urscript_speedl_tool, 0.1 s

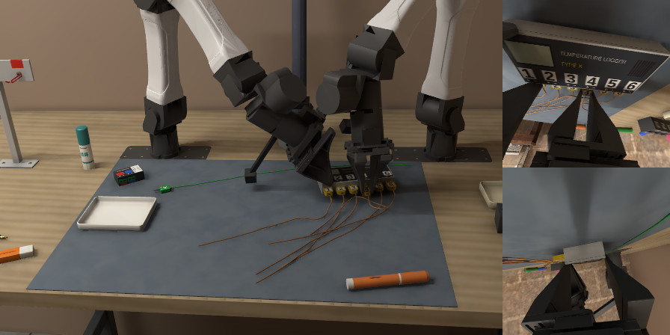R 109 556 1029, 80 60 6, -8 0 100, 59. L 183 563 981, 3 93 -38, 100 -2 1, 15. Camera 585, -3 46 89, 100 6 0

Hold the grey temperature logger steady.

speedl(in_tool([0.000, 0.000, 0.000, 0.00, 0.00, 0.00]), a=5) # right
rq_move(87) # right
speedl(in_tool([0.001, 0.006, 0.000, -0.03, 0.00, -0.11]), a=5) # left
rq_move(239) # left
